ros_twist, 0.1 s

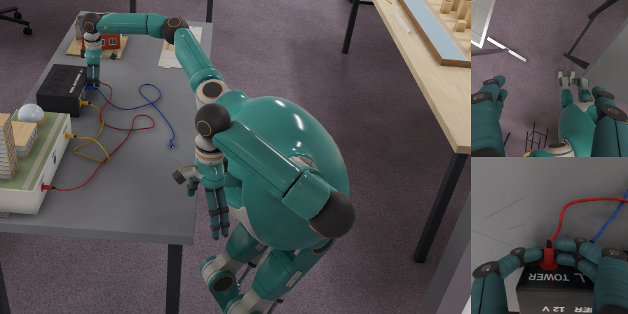R 317 -729 915, -1 0 -100, 41 91 -1, 19, tips 0 -19 130, 12 17 130, -12 17 130. L 370 277 1121, 0 0 -100, 0 -100 0, 126, tips 0 75 145, 12 -74 147, -12 -74 147. Base. Camera 837 1114 1951, -44 -69 -58, -88 47 10

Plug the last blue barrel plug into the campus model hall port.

right_twist: {linear: {x: 0.000, y: 0.000, z: 0.000}, angular: {x: 0.00, y: 0.00, z: 0.00}}
right_gripper: {position: 0.021}
right_thumb: {thumb_x: 0.000, thumb_y: 0.000, thumb_z: 0.000}
right_index: {index_x: 0.000, index_y: 0.000, index_z: 0.000}
right_middle: {middle_x: 0.000, middle_y: -0.019, middle_z: 0.001}
left_twist: {linear: {x: 0.000, y: 0.000, z: 0.000}, angular: {x: 0.00, y: 0.00, z: 0.00}}
left_gripper: {position: 0.126}
left_thumb: {thumb_x: 0.000, thumb_y: 0.000, thumb_z: 0.000}
left_index: {index_x: 0.000, index_y: 0.000, index_z: 0.000}
left_middle: {middle_x: 0.000, middle_y: 0.000, middle_z: 0.000}
cmd_vel: {linear: {x: 0.000, y: 0.000}, angular: {z: 0.00}}
